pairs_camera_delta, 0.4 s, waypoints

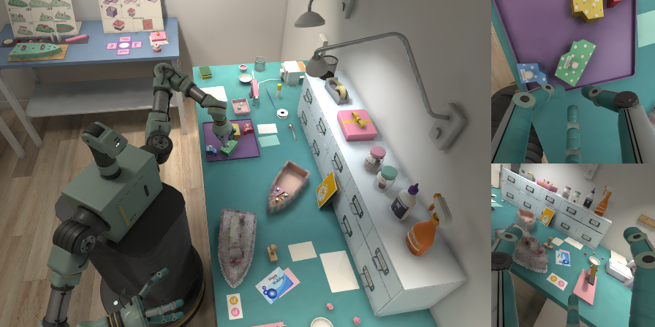R -214 397 1006, 87 -30 39, 46 75 -47, 142, tips 0 -82 147, 71 41 147, -71 41 147. L -99 -113 1654, 9 53 84, 87 -46 19, 28, tips 0 22 146, 19 -11 147, -19 -11 147. Base. Camera 1304, 3 -65 -76

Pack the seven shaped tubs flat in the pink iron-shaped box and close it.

R: position x=+0 y=+0 z=+0 | L: position x=+10 y=-1 z=+54 rotation rx=-7.4 ry=-5.4 rz=+4.3 grip=+5 thumb thumb_x=+0 thumb_y=+2 thumb_z=+0 index index_x=+2 index_y=-1 index_z=+0 middle middle_x=-3 middle_y=-1 middle_z=+0 | base forward=+0 left=+0 turn_left=+0.0
